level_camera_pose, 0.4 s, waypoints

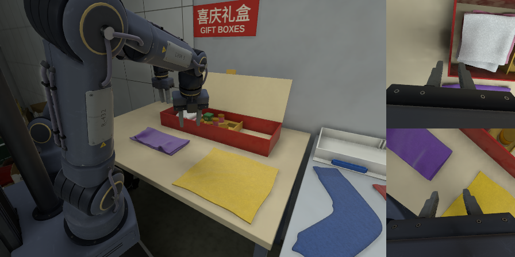R -19 277 623, -5 95 31, 99 0 15, 47. L -153 307 980, 5 100 6, 82 0 -57, 29. Base. Camera 433, -1 44 90, 100 3 0
R495569406495595531599500515047 L462577495505600506582500443029 B500500500

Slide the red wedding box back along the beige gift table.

R502568403501594535600500498050 L469582506505600507582500443029
